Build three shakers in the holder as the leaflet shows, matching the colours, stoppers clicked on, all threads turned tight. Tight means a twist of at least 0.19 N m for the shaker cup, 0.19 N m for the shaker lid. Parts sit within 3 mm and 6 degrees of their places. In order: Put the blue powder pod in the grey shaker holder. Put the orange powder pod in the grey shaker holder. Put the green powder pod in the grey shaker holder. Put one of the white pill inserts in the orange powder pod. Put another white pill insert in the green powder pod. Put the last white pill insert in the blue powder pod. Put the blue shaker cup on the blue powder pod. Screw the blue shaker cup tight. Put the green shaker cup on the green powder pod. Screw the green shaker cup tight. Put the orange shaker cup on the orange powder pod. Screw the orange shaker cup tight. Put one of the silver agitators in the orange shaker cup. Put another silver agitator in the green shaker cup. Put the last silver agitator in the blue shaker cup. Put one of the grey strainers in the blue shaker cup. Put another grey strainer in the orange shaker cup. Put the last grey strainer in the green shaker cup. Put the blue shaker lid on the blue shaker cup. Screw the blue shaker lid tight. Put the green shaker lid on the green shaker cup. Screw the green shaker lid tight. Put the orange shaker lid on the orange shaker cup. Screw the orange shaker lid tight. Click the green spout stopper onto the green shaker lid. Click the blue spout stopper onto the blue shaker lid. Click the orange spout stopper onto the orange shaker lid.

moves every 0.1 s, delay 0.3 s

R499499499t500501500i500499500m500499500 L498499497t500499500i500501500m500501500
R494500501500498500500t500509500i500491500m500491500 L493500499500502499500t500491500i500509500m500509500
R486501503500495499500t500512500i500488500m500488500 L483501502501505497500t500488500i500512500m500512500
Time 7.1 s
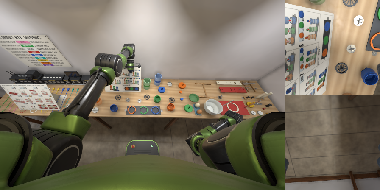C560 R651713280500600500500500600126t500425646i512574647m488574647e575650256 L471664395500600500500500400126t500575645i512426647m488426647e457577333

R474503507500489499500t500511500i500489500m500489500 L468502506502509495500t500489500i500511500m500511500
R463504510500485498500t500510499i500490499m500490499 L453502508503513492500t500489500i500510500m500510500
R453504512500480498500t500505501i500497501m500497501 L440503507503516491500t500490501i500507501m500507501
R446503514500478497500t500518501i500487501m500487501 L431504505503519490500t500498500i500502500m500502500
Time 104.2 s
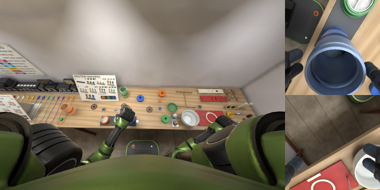C560 R626686271500600500412500548088t500447645i512552647m488552647e540653236 L467696312501600499437501577086t500552645i512449647m488449647e430652227

Lt500487500i500512500m500512500
L499500499499491501500t500489500i500512500m500512500
L499499499499499500500t500500499i500499500m500499500
L499500499500516500500t500493500i500504500m500504500
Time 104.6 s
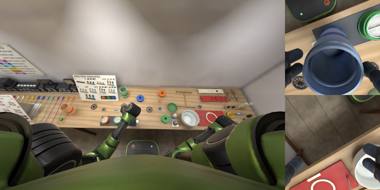C560 R626687271500600500412500548088t500447645i512552647m488552647e539653236 L467695312501600501407500537076t500547646i512454647m488454647e435653235

L499500499500537500500t500486498i500509499m500509499
L499500498500555500500t500484498i500511499m500511499
L499500498500565500500t500482498i500515499m500515499
L499499498501569500500m500516499
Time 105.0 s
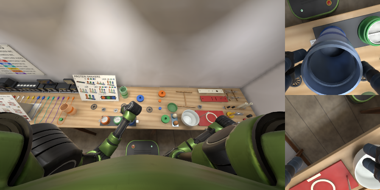C560 R626687271500600500412500548088t500447645i512552647m488552647e539653236 L467695312500600500411500545071t500544646i512456647m488455647e435653234

L500499498501570499500t500483498
L499499499501565499500
L500500499502556499500
L499499500502543499500
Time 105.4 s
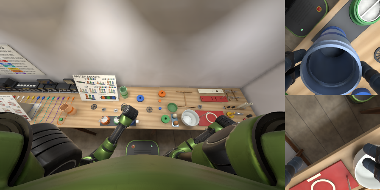C560 R626686271500600500412500548088t500447645i512552647m488552647e540653236 L467696312500600498461501592070t500543645i512456647m488456647e429651224

L500499500501530499500
L500499500501518499500
hold
L500499499500504499500
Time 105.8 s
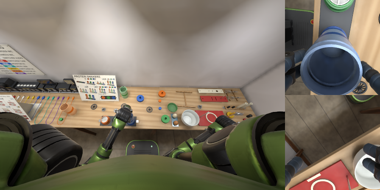C560 R626686271500600500412500548088t500447645i512552647m488552647e540653236 L467696312499600500509500600070t500544645i512457647m488456647e429649217

hold
L499499499500501500500
hold
hold
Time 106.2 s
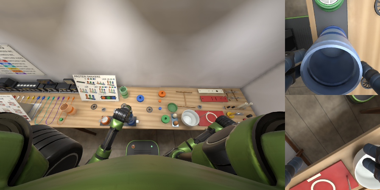C560 R626686271500600500412500548088t500447645i512552647m488552647e540653236 L467696312500600500520500598070t500544645i512457647m488456647e429649216

L500499499500499500500t500484498i500513498m500513498
Lt500493500i500506500m500506500
L500499500500498500500t500501500i500499500m500499500
L500499500500494500500t500502500i500498500m500498500
L500500499500477500500t500503500i500497500m500497500
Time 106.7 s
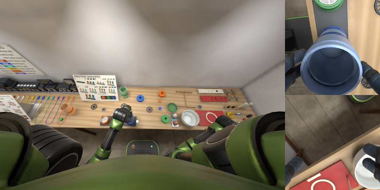C560 R626686271500600500412500548088t500447645i512552647m488552647e540653236 L466696312500600500520500598071t500544645i512456647m488456647e429649216

L500500499500457500500t500503500i500496500m500496500
L500500499500440500500t500507500i500494500m500494500
L500500500500431500500i500496500m500496500
L500499501501427501500t500504500
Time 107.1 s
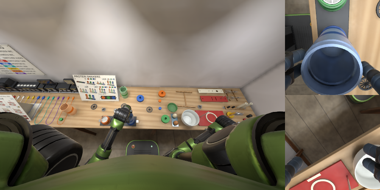C560 R626686272500600500412500548088t500447645i512552647m488552647e540653237 L467696312500600499494501600078t500548645i512453647m488452647e428649218

L500499501501427501500t500501500
L500499501501433501500
L500499500500443501500t500496500i500502500m500503500
L500499500499462501500t500488500i500511500m500511500
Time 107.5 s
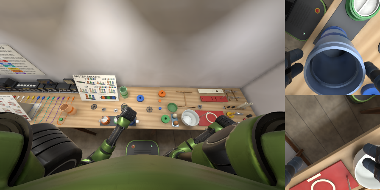C560 R626686271500600500412500548088t500447645i512552647m488552647e540653236 L467696312501600499433501575086t500553645i512450647m488449647e431652228

L500499499499480501500t500487500m500511500
Lt500489500i500511500m500511500
L499499499500502500500t500498500i500500499m500499500
L499500499500520500500t500491499i500505499m500504499
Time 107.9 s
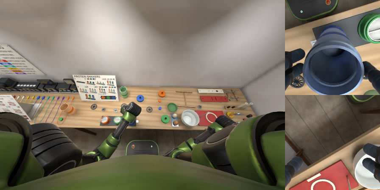C560 R626687271500600500412500548088t500447645i512552647m488552647e539653236 L467696312500600500406500534072t500545645i512456647m488456647e435653235

L499500499500541500500t500484498i500510499m500509499
L499500498500558500500i500512499m500511499
L499500498500566500500t500482498i500516499m500515499
L499500498501569500500
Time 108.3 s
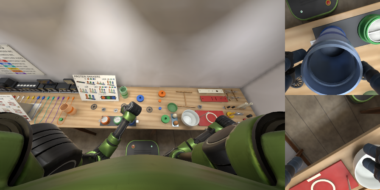C560 R626687271500600500412500548088t500447645i512552647m488552647e539653236 L467696312500600499416501554071t500543645i512455646m488456647e434653233

L499500498501569500500
L499499499501563499500
L499499499501554499500
L500499500501541499500
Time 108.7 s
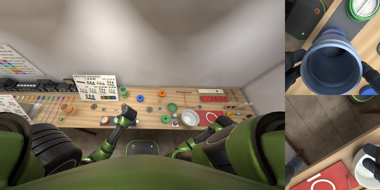C560 R626686271500600500412500548088t500447645i512552647m488552647e540653236 L467696312500600499464501593070t500543645i512456647m488457647e429651223

L500499499501528499500t500486499i500512499m500511499
L500499499501516499500t500495500i500505500m500504500
Lt500501500i500499500m500499500
L500499499500501499500t500502500i500498500m500498500
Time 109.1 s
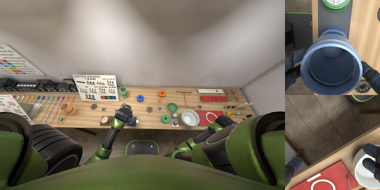C560 R626686271500600500412500548088t500447645i512552647m488552647e540653236 L467696312499600499514501599070t500543645i512456647m488457647e429649217

L500500500500496500500t500503500i500497500m500497500
L500500499500479500500t500503500i500496500m500496500
L500500499500459500500t500507500i500494500m500494500
L500500499500442500500t500505500i500496500
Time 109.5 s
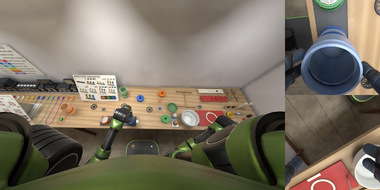C560 R626686271500600500412500548088t500447645i512552647m488552647e540653236 L467696312500600500519500598075t500546645i512454647m488455647e429649216

L500499501500432500500
L500499501501427501500
L500499502501426501500
L500499501501432501500
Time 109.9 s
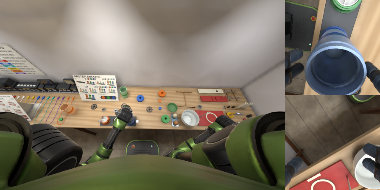C560 R626686272500600500412500548088t500447645i512552647m488552647e540653237 L467696312501600499460501592086t500552645i512449647m488449647e428650222

L500499501500442501500t500497501i500502500m500502500
L500499500500460501500t500488501i500510500m500510500
L499499499t500487500i500511500m500512500
L499499498499492501500i500511500m500511500
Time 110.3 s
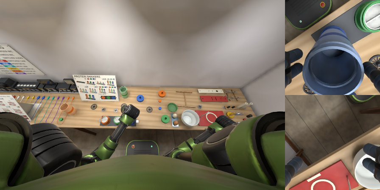C560 R626687271500600500412500548088t500447645i512552647m488552647e539653236 L467696312501600501410501544084t500551646i512450647m488450647e433653232

L499499498499500500500t500500499i500499500m500500499
L499499499499515500500t500493500i500504500m500505500
L500500499500532500500t500486498i500509499m500510499
L500500499500547500500t500484498i500511499
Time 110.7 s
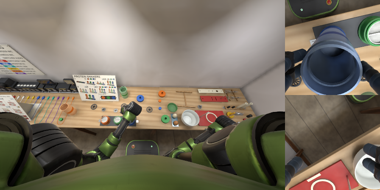C560 R626686271500600500412500548088t500447645i512552647m488552647e539653236 L467696312500600500406500533073t500545645i512455647m488455647e436653235

L500500498501554500500t500482498i500515499m500515499
L499499498501557500500t500483498m500516499
L499499498501557500500
L499499499501552499500
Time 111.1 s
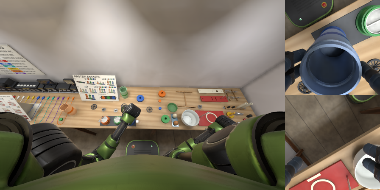C560 R626687271500600500412500548088t500447645i512552647m488552647e539653236 L467696312500600499426501567070t500543645i512456647m488455647e432652230

L499499500501545499500
L499499500501534499500
L500499500501525499500
L500499499501515500500
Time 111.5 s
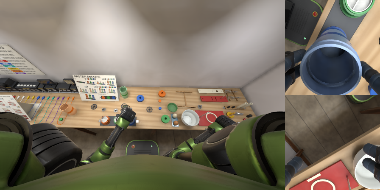C560 R626686271500600500412500548088t500447645i512552647m488552647e540653236 L467696312500600499478501597070t500543645i512456647m488456647e428650221

hold
hold
hold
hold
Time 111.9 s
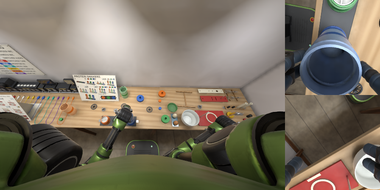C560 R626686271500600500412500548088t500447645i512552647m488552647e540653236 L466696312500600500493500600070t500543645i512456647m488456647e428649219

hold
hold
hold
L501500499500503500500
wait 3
L501499499t500490499i500509499m500509499
L501498499t500498500i500502500m500502500
Lt500501500i500499500m500499500
L500496499t500502500i500497500m500497500
L500488499t500503500i500496500m500496500
L499479499t500507500i500494500m500494500
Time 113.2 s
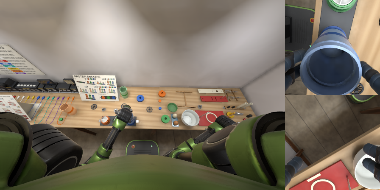C560 R626686271500600500412500548088t500447645i512552647m488552647e540653236 L467696312500600500494500600073t500545645i512455647m488455647e428649219

L499470500t500508500i500494500
L498466504500499500500i500496500
L496463517500498500500t500502500
L492464532500495500500t500504500i500496500m500496500
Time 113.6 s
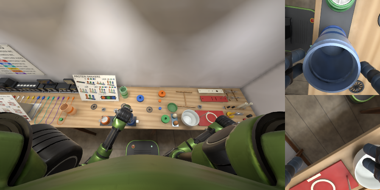C560 R626686271500600500412500548088t500447645i512552647m488552647e540653236 L467692312500600500495500600082t500549645i512451647m488450647e428650219

L488473548500494500500m500496500
L485485559500492500500
L484497566500491500500m500498500
L483505568500491500500
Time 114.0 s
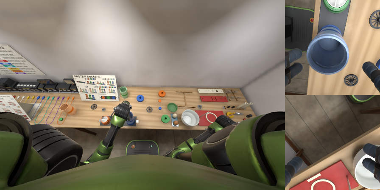C560 R626686272500600500412500548088t500447645i512552647m488552647e540653237 L466681318500600500492500600091t500555645i512446647m488447647e434652227

L483511568500491500500
L483514567500491500500
L483517566501491500500
L483518566501491500500
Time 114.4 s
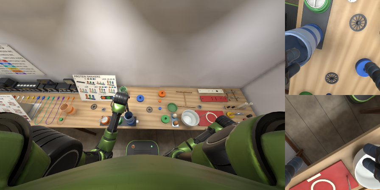C560 R626687271500600500412500548088t500447645i512552647m488552647e539653236 L460681340500600499482501598095t500556645i512445647m488444647e441654245

L484519565501491501500
L484519566501491501500
L484519566501491501500
L484518564501491500500
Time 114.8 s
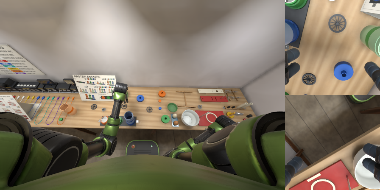C560 R626686271500600500412500548088t500447645i512552647m488552647e539653236 L456685359501600499474501597095t500556645i512445647m488444647e444652262

L486516555501492500500
L489512544501493500500
L493508528
hold
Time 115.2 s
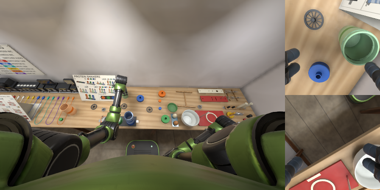C560 R626686271500600500412500548088t500447645i512552647m488552647e539653236 L451691379500600499465501594095t500556645i512445647m488444647e446646280

hold
hold
L499499499501500500500
hold
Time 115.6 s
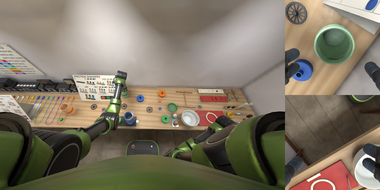C560 R626686271500600500412500548088t500447645i512552647m488552647e539653236 L449694388500600499460501592095t500556645i512445647m488444647e446643286

L498501499
L493508497
L488518495501501500500
L488527495
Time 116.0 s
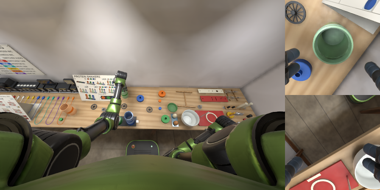C560 R626686271500600500412500548088t500447645i512552647m488552647e539653236 L448694388500600500460500592095t500556645i512445647m488444647e446643286

L491533496
L495531498
L498527499t500495501i500503500m500504500
L499518499t500487501i500511500m500511500
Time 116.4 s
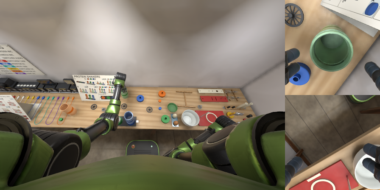C560 R626686271500600500412500548088t500447645i512552647m488552647e539653236 L445701388500600500461500592095t500557645i512445647m488444647e445644285

L500510499t500488500m500511500
Lt500490500i500511500m500511500
Lt500491500i500511500m500511500
Lt500497500i500502500m500503500
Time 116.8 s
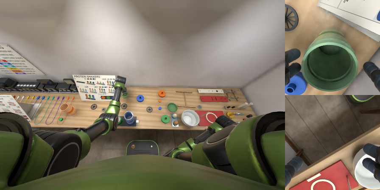C560 R626686271500600500412500548088t500447645i512552647m488552647e539653236 L445708387500600500461500592082t500549646i512450647m488450647e445643285

Lt500490499i500506500m500506500
Lt500483497i500511499m500511499
hold
Lt500482497i500515498m500515498
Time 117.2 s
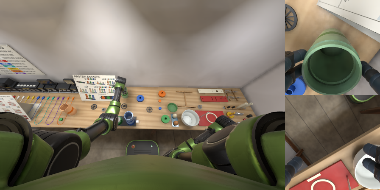C560 R626686271500600500412500548088t500447645i512552647m488552647e539653236 L445709388500600500461500592071t500544646i512455647m488456647e444644285

hold
L500494498500499500500
L501483495500498500500m500515499
L505472486500494500500
L510465471500489500500
L513464456500483500500
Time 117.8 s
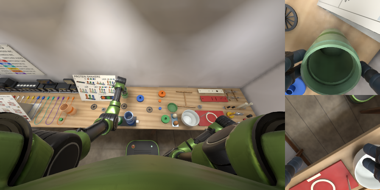C560 R626686271500600500412500548088t500447645i512552647m488552647e539653236 L445707387500600500460500592070t500543645i512456647m488456647e445644285

L512468445500478500500
L508474441500476500500
L502479439500474500500
L496483440500474500500
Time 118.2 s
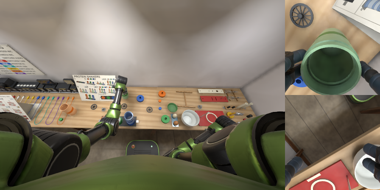C560 R626686271500600500412500548088t500447645i512552647m488552647e539653236 L448697376500600501447499585070t500543645i512456647m488456647e446648275

L491486440499474500500
L487488441499474500500
L484489441499474500500
L482490441499474500500
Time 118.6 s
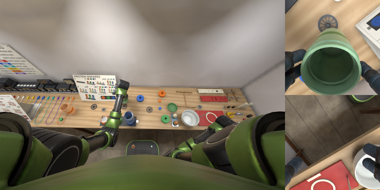C560 R626686271500600500412500548088t500447645i512552647m488552647e539653236 L449691359500600502426499568070t500543645i512456647m488456647e445652262

L480492442499474500500
L479493442499474500500
L479495442499474500500
L480497442499474500500
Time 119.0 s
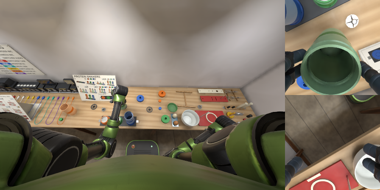C560 R626686271500600500412500548088t500447645i512552647m488552647e539653236 L444688341500600501411500545070t500543645i512456647m488456647e442653250

L482500442499474500500
L485506448499477500500
L490513459499482500500
L494515473499489500500
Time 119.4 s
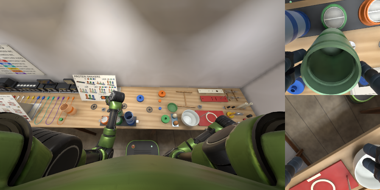C560 R626686271500600500412500548088t500447645i512552647m488552647e540653236 L438687323500600501402500519070t500543645i512456647m488456647e440653237

L497511486500494500500
hold
hold
hold
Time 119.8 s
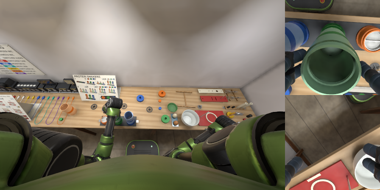C560 R626686272500600500412500548088t500447645i512552647m488552647e540653237 L435691313500600501400500503070t500543645i512456647m488456647e439653229

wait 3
L500500499
L499502499
L499507499
L499512499
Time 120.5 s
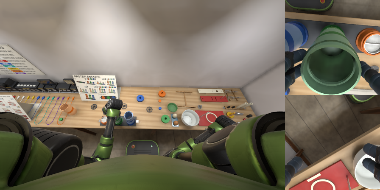C560 R626686271500600500412500548088t500447645i512552647m488552647e540653236 L435691313500600501400500502070t500543645i512456647m488456647e438652228

L500511499499500500500
L500507499499503500500
L501502499499520500500
L501501499500541500500
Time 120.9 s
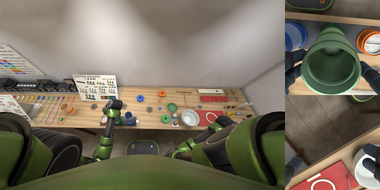C560 R626686271500600500412500548088t500447645i512552647m488552647e540653236 L435694313500600501400500502070t500543645i512456647m488456647e438652228

L500501499500557500500
L500501499500565500500
L500501499500568500500
L500501499501568500500
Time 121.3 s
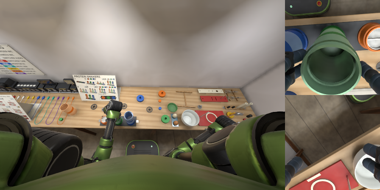C560 R626687271500600500412500548088t500447645i512552647m488552647e540653236 L435695313500600499406501533070t500543645i512456646m488456647e438651223

L500501499502561500500
L500501499502551500500
L500501499502534500500
L500501499501519500500
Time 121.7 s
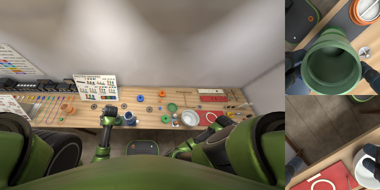C560 R626686271500600500412500548088t500447645i512552647m488552647e540653237 L435695313500600499450501587070t500543645i512456647m488456647e439649213

hold
hold
hold
hold
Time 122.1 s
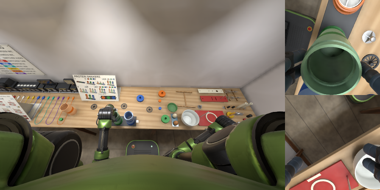C560 R626686272500600500412500548088t500447645i512552647m488552647e539653237 L435695313499600500477500597070t500543645i512456646m488456647e442648210

L499501499t500487499i500511499m500511499
L499501499500499500500t500496500i500504500m500504500
L499501499500498500500t500501500i500499500m500499500
L500501499500494500500t500502500i500498500m500498500
L500501499500478500500t500503500i500496500m500496500
L500501498500459500500t500503500i500495500m500496500
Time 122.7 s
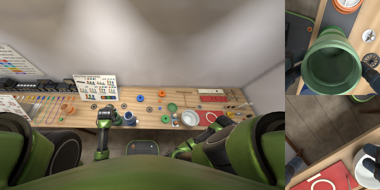C560 R626686272500600500412500548088t500447645i512552647m488552647e540653237 L435695313500600500478500597071t500544645i512456646m488456647e442648210

L499500499500442500500t500508500i500494500m500495500
L499499500500433500500i500497500
L499499501501428501500t500504500
L499499501501426501500
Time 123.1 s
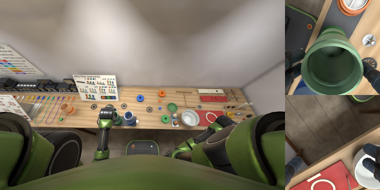C560 R626686272500600500412500548088t500447645i512552647m488552647e540653237 L435695312500600499454501589079t500548645i512451647m488452647e439648212

L499499500500432502500t500499501
L499499500500442501500t500496501i500503500m500503500
L500499500499460501500t500488500i500511500m500511500
L500499499t500488500i500512500m500512500
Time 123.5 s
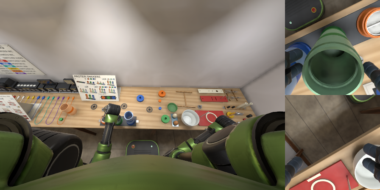C560 R626686271500600500412500548088t500447645i512552647m488552647e540653236 L435695312501600500403501525087t500553645i512449647m488449647e438652224

L500499499499492500500t500489500i500511500m500511500
L499499498500500500500t500496500i500502500m500503500
L499499499500518500500t500490499i500507499m500507499
L499500499500539500500t500483498i500511499m500512499
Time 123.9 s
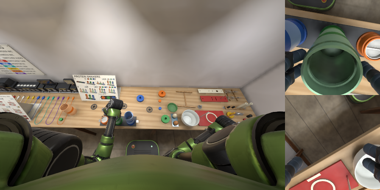C560 R626686271500600500412500548088t500447645i512552647m488552647e540653236 L435695313500600500400500491072t500545645i512456647m488456647e439653230

L500500499500557500500i500512499
L500500499500566500500t500482498i500515499m500515499
L500499499500569500500m500516499
L500499499501570500500
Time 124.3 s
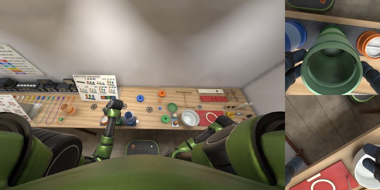C560 R626686271500600500412500548088t500447645i512552647m488552647e540653236 L435695313500600500401500513071t500544645i512456646m488456646e438652225

L500499500501564500500
L500499500502555500500
L500499500502541499500
L500499500501529499500t500485498i500512499m500513499
